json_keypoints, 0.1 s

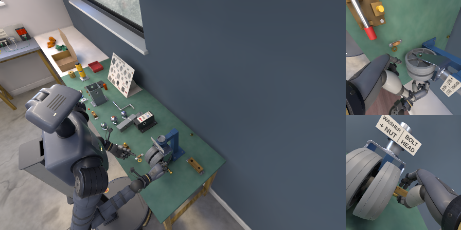R 408 -154 110, 65 16 -74, 74 8 66, 25, tips 15 27 124, 24 67 125, 7 66 125, -10 40 66, -21 39 60. L 260 19 158, 64 -77 0, -20 -17 97, 71, tips 15 12 123, 15 -106 124, 6 -43 75, -10 -40 66, -21 -39 60. Base. Camera 235 -603 1178, 32 57 -76, 86 -50 -2
{"right": {"points": [330.3, -173.2, 199.4, 391.5, -156.1, 95.2, 424.7, -152.4, 124.9], "thumb": [14.7, 26.8, 124.4], "index": [23.7, 66.5, 125.1], "middle": [6.8, 66.4, 124.8], "ring": [-9.8, 40.1, 65.8], "little": [-21.3, 38.9, 59.6]}, "left": {"points": [182.9, 110.8, 158.2, 250.9, 11.3, 202.2, 269.0, 26.5, 114.2], "thumb": [15.1, 11.6, 123.2], "index": [15.3, -105.6, 123.7], "middle": [6.0, -43.3, 75.3], "ring": [-9.7, -40.5, 66.3], "little": [-21.5, -38.9, 59.8]}, "base": [0.0, 0.0, 0.000]}

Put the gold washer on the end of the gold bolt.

{"right": {"points": [335.2, -179.8, 207.3, 394.6, -158.0, 103.6, 423.8, -156.1, 127.6], "thumb": [14.7, 31.3, 124.4], "index": [23.7, 63.0, 125.1], "middle": [5.8, 62.9, 124.8], "ring": [-9.8, 40.0, 66.0], "little": [-20.8, 39.4, 59.7]}, "left": {"points": [187.0, 113.8, 159.7, 251.6, 10.7, 196.1, 269.2, 27.3, 116.3], "thumb": [15.1, 4.1, 124.2], "index": [14.8, -98.0, 125.3], "middle": [6.1, -43.2, 75.0], "ring": [-9.8, -40.1, 66.1], "little": [-21.3, -38.9, 60.1]}}
